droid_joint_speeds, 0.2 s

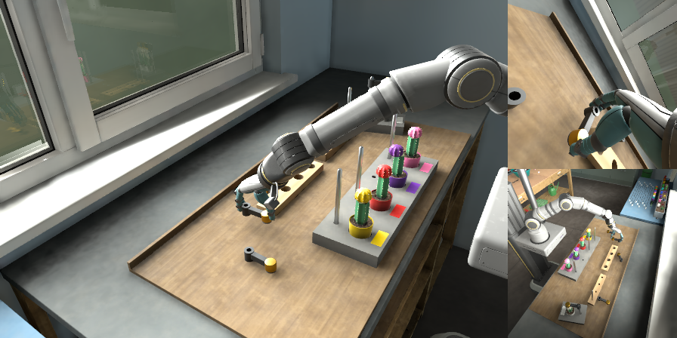R joints -35 58 0 63 -46 41 61, 595 277 57, 0 -20 -98, 100 2 0, 69, tips 13 1 105, 21 81 106, 4 82 106. Torso joints 537. Base. Camera 149 877 615, 51 -69 -52, -82 -57 -5

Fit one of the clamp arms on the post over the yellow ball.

[-0.10, -0.63, 0.07, 0.50, -0.01, 0.23, 0.08, 0.33, 0.000, 0.000, 0.000, 0.000, 0.000, 0.000, 0.000, 0.000, 0.000, 0.001, 0.000, 0.000, 0.00]
